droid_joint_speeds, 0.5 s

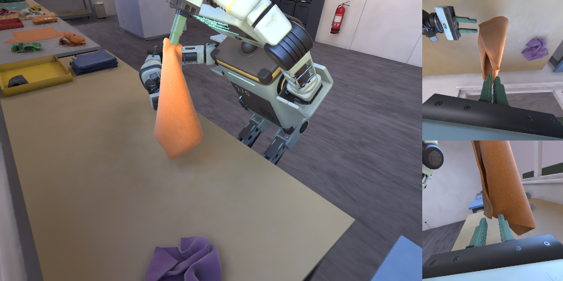R joints 124 37 -94 103 12 18 -105, 538 48 183, 10 100 0, 100 -10 1, 25. L joints 165 16 -76 62 -86 111 -147, 563 122 444, 45 0 -89, 23 97 11, 6. Torso joints 280. Base. Camera 884 720 626, -47 -63 -61, -80 60 0

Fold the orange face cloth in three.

[-0.01, -0.09, 0.02, -0.03, -0.01, -0.07, 0.01, 0.77, 0.00, 0.00, 0.00, 0.00, 0.00, 0.00, 0.00, 0.96, 0.000, 0.000, 0.000, 0.000]
